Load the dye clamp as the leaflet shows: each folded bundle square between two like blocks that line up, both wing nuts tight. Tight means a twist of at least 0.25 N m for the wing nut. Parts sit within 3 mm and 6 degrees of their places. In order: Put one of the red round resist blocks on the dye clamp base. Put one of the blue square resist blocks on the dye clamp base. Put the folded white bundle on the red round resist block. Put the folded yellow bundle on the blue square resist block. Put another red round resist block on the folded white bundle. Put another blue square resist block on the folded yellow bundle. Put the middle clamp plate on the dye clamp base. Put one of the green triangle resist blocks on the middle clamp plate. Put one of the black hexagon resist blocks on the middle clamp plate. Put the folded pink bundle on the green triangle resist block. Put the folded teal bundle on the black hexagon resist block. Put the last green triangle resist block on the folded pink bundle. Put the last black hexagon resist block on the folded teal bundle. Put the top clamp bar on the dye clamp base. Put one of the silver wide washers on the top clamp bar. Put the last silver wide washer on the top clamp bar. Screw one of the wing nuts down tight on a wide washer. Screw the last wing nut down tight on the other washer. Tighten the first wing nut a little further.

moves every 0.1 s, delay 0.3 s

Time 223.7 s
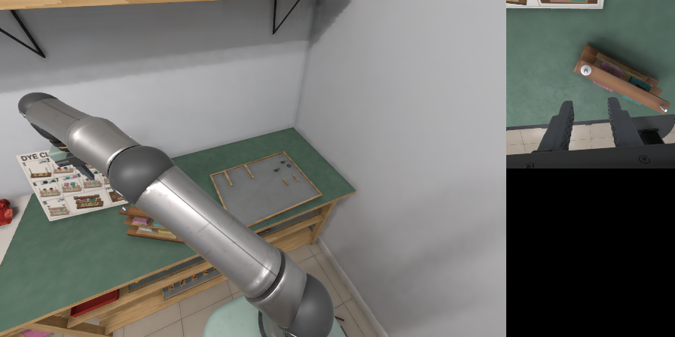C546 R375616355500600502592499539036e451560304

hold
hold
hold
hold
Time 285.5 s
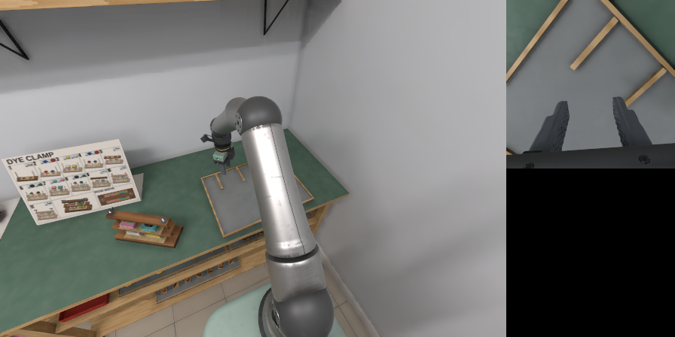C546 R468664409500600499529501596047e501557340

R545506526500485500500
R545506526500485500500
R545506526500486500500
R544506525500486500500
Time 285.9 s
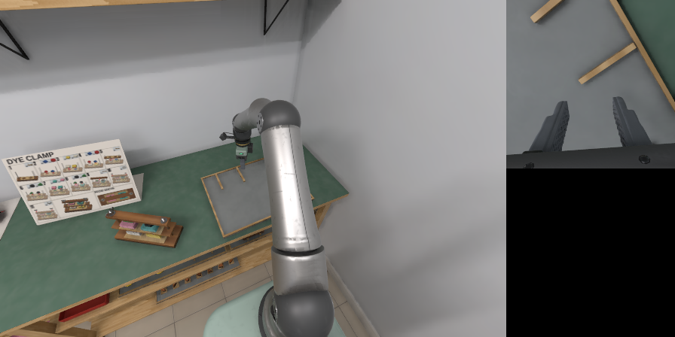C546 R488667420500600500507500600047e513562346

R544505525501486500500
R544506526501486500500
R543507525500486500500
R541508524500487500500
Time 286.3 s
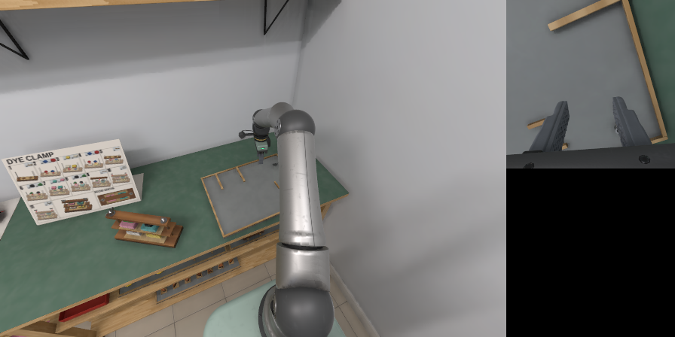C546 R506669430500600499487501599047e524572352

R531511518501490500500
R516516509501494500500
R505514503
hold
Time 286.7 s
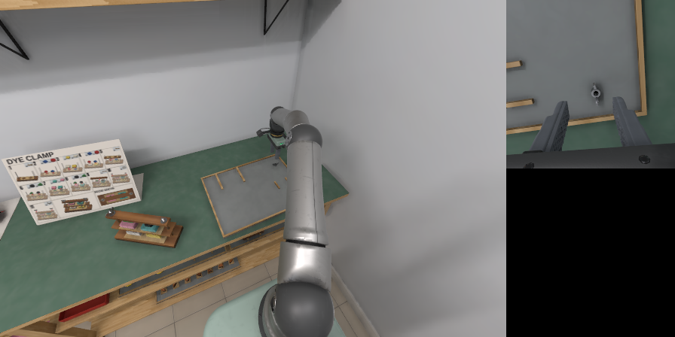C546 R528672443499600499463501593047e533586357

hold
R500500500
hold
R498506500500500499481
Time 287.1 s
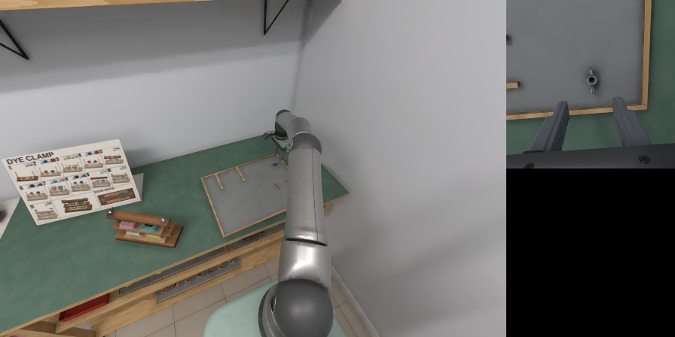C546 R532678445499600500458500591047e534593358

R494514499
R492522499500499500500
R493526499
R495526499
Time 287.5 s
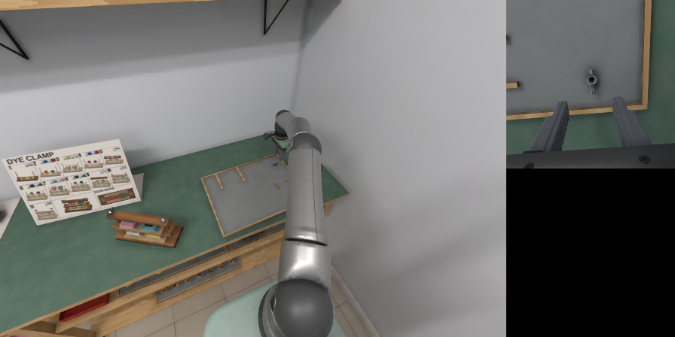C546 R532679445500600500458500591035e534593359

R497521499
R500513500
R500505500
hold
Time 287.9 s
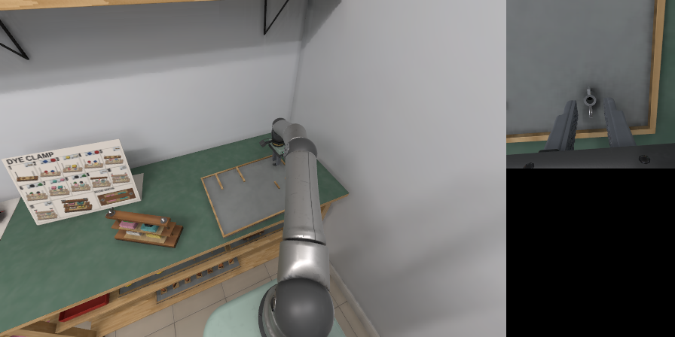C546 R529689444500600500457500590028e532599360

hold
hold
R500500500500500500472
hold
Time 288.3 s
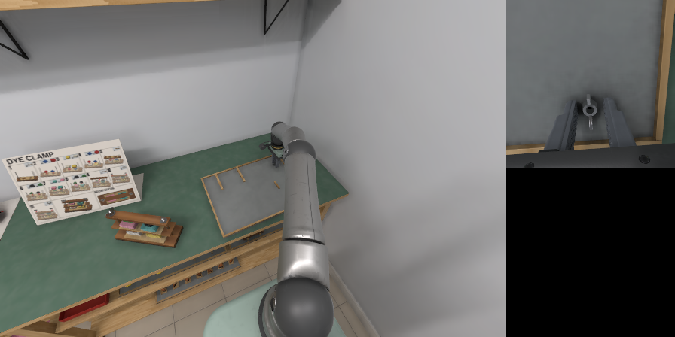C546 R529693444500600500457500591028e532601360

hold
hold
R500496500
R500489500
R501482500
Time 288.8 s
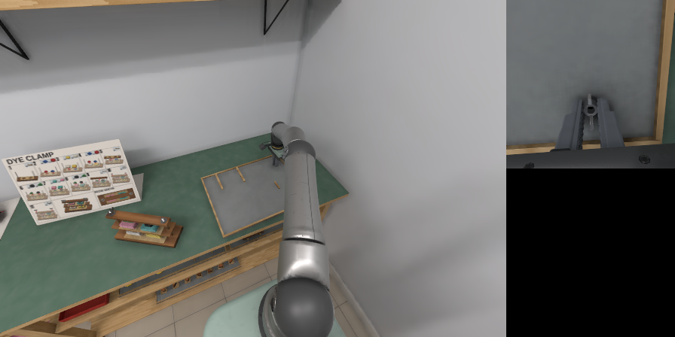C546 R529693444500600500457500591014e532601360

R500476500
R500477500
R500482500
R500490500
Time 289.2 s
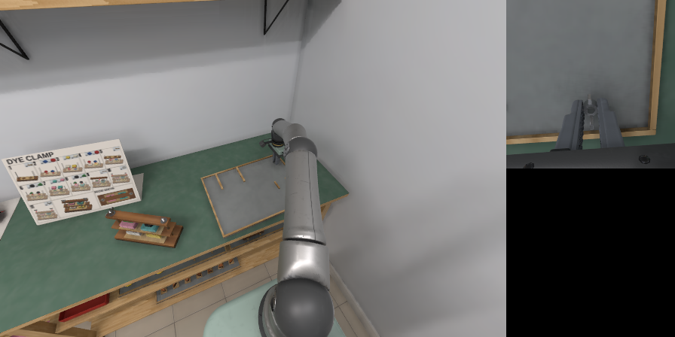C546 R529687444500600500458500591014e532597360

hold
hold
hold
hold
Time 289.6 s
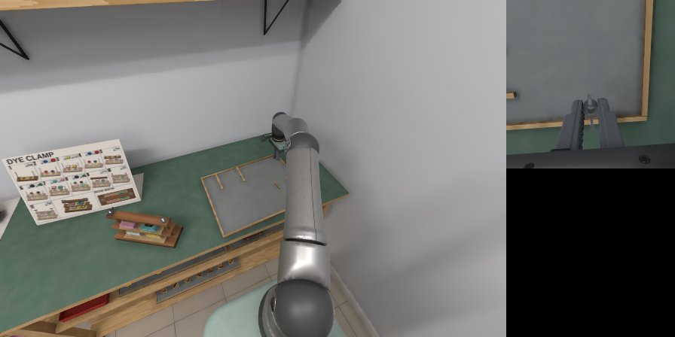C546 R529680444500600500458500591014e532593359

R492497493500497500500
R482494484500493500500
R473490476500490500500
R467489470500488500500
R464488466500487500500
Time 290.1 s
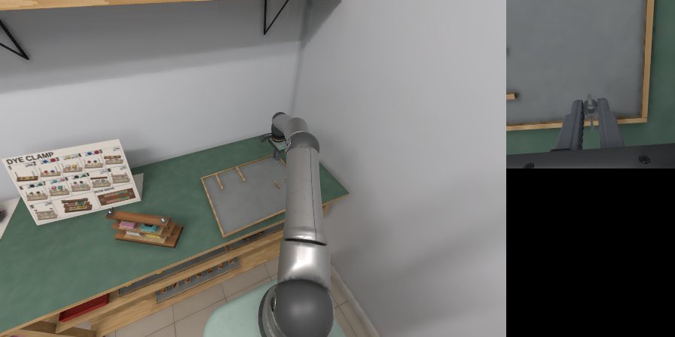C546 R527680443500600500456500590014e532590358

R464488465500487500500
R463488466500486500500
R462487466500486500500
R463487466499487500500
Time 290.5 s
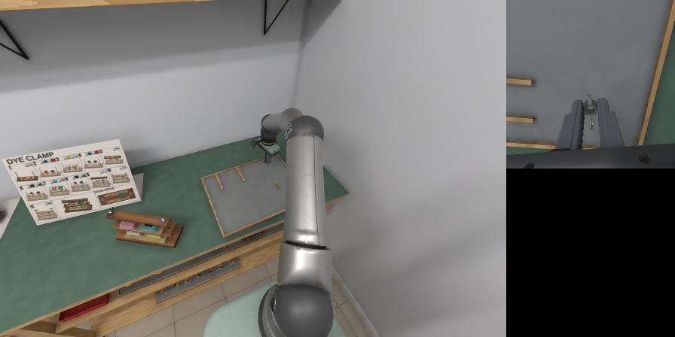C546 R513675431500600501441499580014e529573352

R462488466499487500500
R462488466500486500500
R463488466500486500500
R463488465500486500500
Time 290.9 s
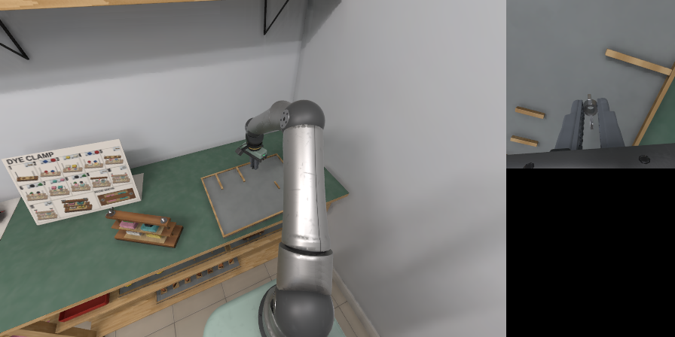C546 R497670416500600501425499566014e524560345

R462488466500487500500
R462487466500487500500
R463488466500486500500
R463488466500486500500
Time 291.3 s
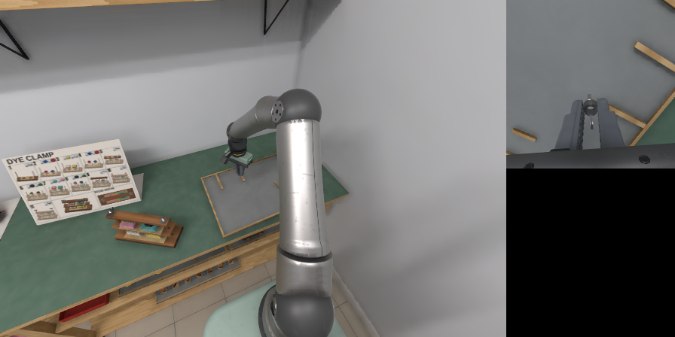C546 R480665400500600502413499549014e518551338

R462488466500486500500
R462488466500487500500
R462488466500487500500
R463488465500486501500
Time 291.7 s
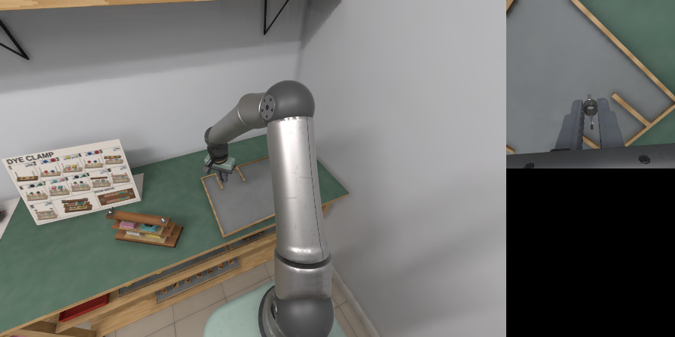C546 R463659385500600502404499529014e512545331

R463488465500486501500
R462487466500486500500
R462488466500486500500
R463488466500487500500
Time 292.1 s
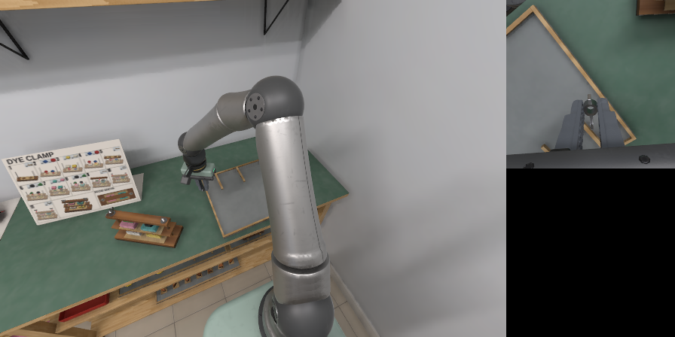C546 R446654370499600503400499508014e505541326

R463488466500487500500
R463489468500487501500
R468491471500488501500
R478500480500492500500
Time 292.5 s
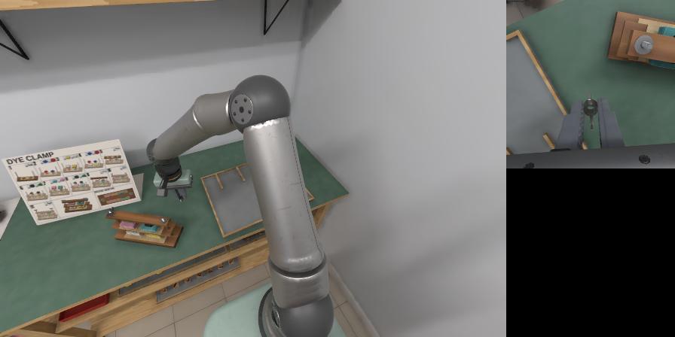C546 R429648354499600503401499487014e498539321

R488509489500496500500
R495508496
hold
hold
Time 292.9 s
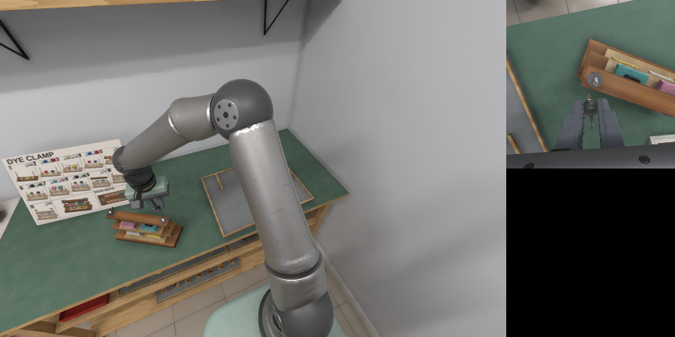C546 R415645342498600503405499470014e491540320

hold
R501507500499500500500
R501515500499500499500
R501518500499500499500
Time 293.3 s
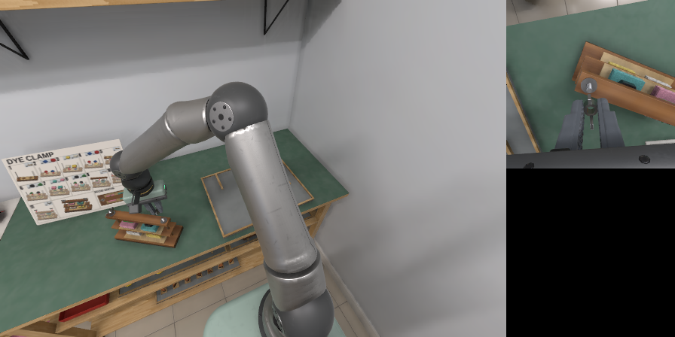C546 R414647341497600503405498469014e490541320

R500516499498500499500
R500512500
R500509500
R500507499
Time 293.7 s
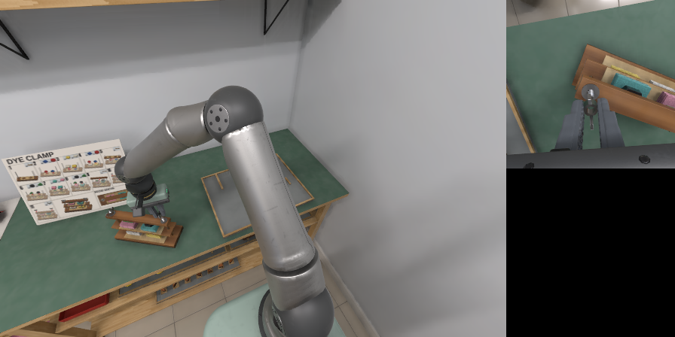C546 R414652341498600501405499469014e488544322

R500506500
hold
hold
R500500500
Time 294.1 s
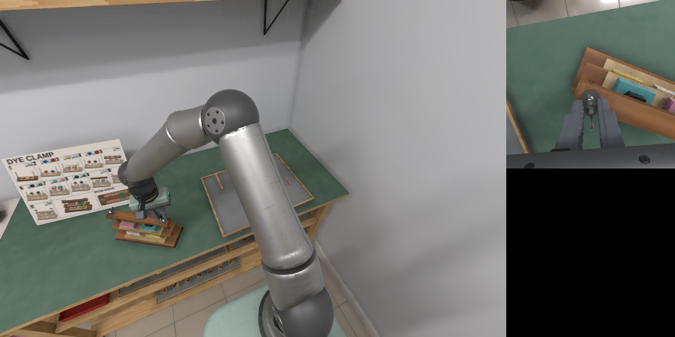C546 R414657341499600500405499469014e487546324

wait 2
R500503500
R500505500
R500506500
R500506500
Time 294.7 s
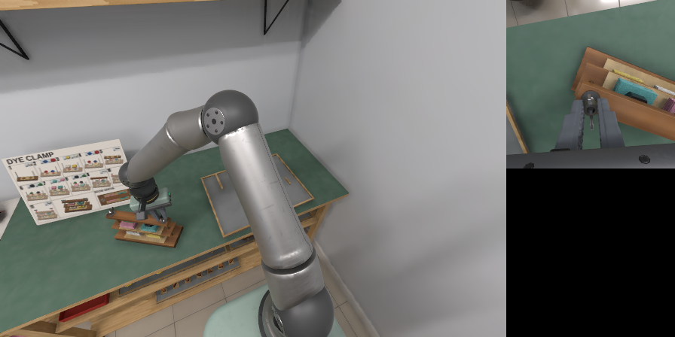C546 R414658341499600500405499469014e486546325

hold
hold
R500501500500524500500
R500501500500548500500
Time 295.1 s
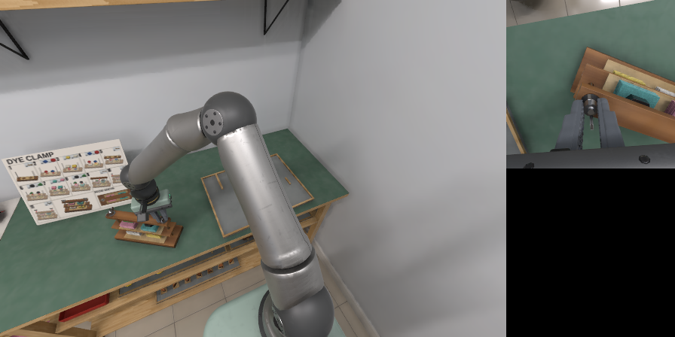C546 R414660341499600500405499469014e485548325

R500501500500556499500
R500501500500557499500
R500501500500557500500
R500501500500556500500
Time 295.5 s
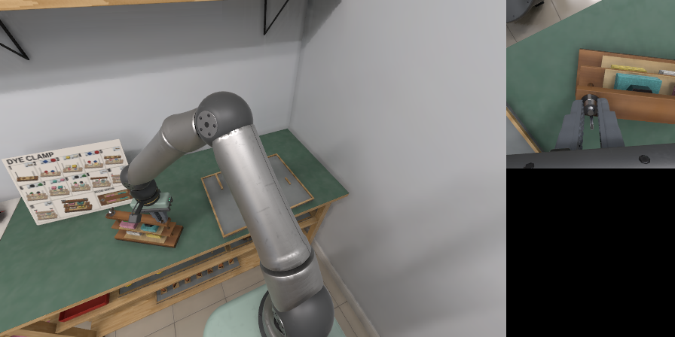C546 R414660341499600500400499505014e483546322

R500501500500556499500
R500501500500556499500
R500501500500557500500
R500501500500557500500
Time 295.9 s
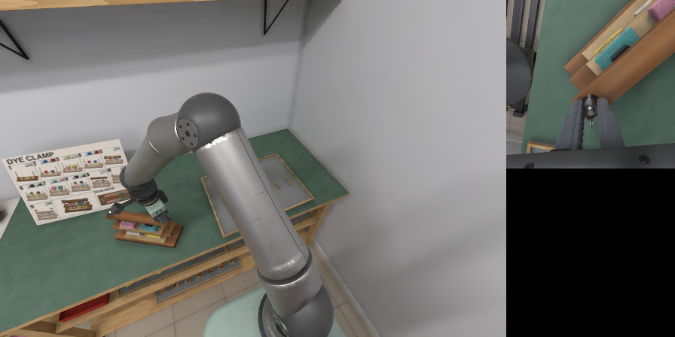C546 R414660341499600500440499580014e478543315

R500501500500556500500
R500501501500556499500
R500501501500556499500
R500501501500556500500
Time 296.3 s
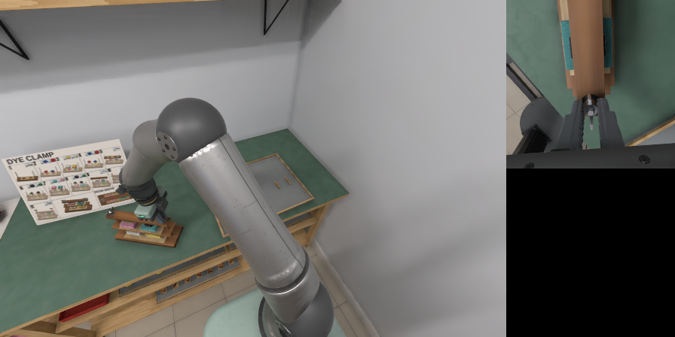C546 R414660341500600500523500597014e473542308

R500501501501557500500
R500501501501557500500
R500501501500556500500
R500501501500556500500
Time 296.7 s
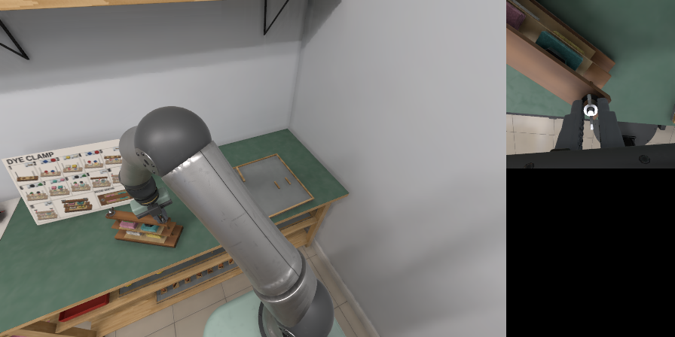C546 R414660341501600499589500546014e468542302

R500501501501556500500
R500501501501556499500
R501501501500556500500
R501501501500556500500
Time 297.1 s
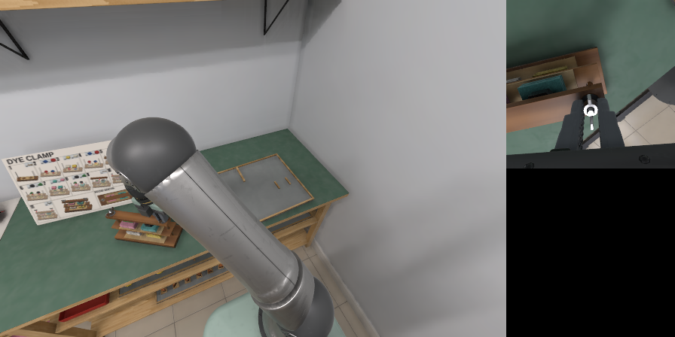C546 R414660341500600499592499461014e464543296

R501501500500557499500
R501501500501557499500
R501501500501556499500
R501501500500556500500e486509481
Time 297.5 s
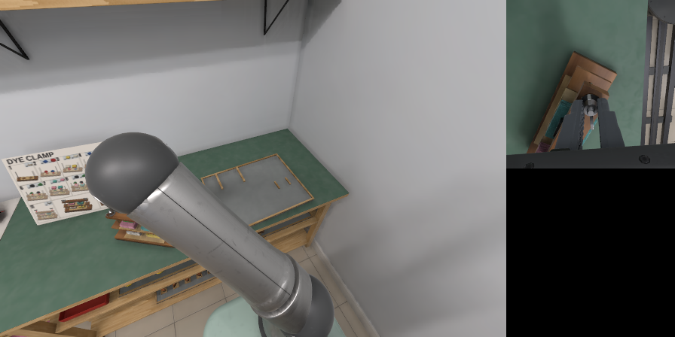C546 R414660341499600499530499404014e459544289

R501501500500556500500e482513477
R501501500500552499500e476521470
R501501500500532499500e481518477
R501501500500511499500
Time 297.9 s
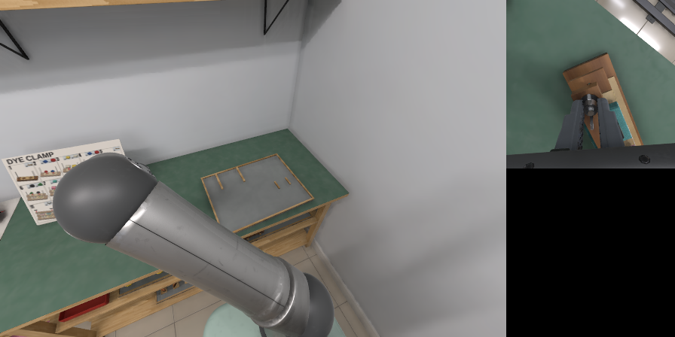C546 R414661341499600499455499411014e454547281

hold
hold
R501501500500499500533
hold
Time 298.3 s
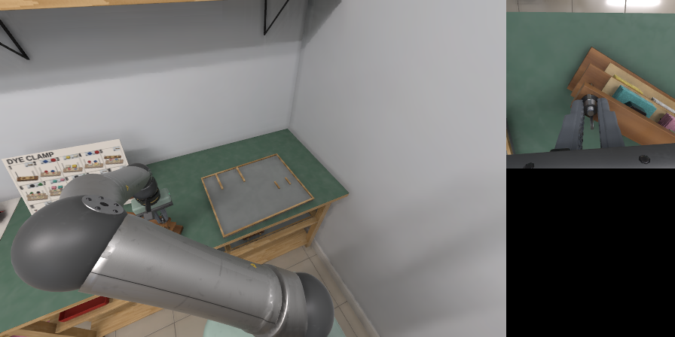C546 R414661341499600500412499453014e447553272

R500500500
hold
R500500500500496499500e498503497
R500500500500476500500e498502498
